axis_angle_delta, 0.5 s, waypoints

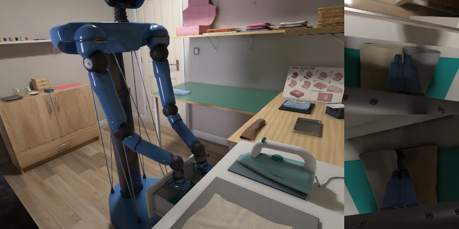R 470 -94 566, 22 -8 -97, -98 0 -22, 3. L 480 125 558, 22 8 -97, 97 -1 22, 4. Base. Camera 991 -733 1380, -62 70 -36, 76 64 -6

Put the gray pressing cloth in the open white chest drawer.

right position: -2.0 0.0 -1.8; rotation: -0.15 0.99 0.01 2.2; gripper: 0.0
left position: -1.5 0.0 -1.3; rotation: 0.05 0.97 0.23 2.2; gripper: 0.7
base: 0.0 0.0 0.0
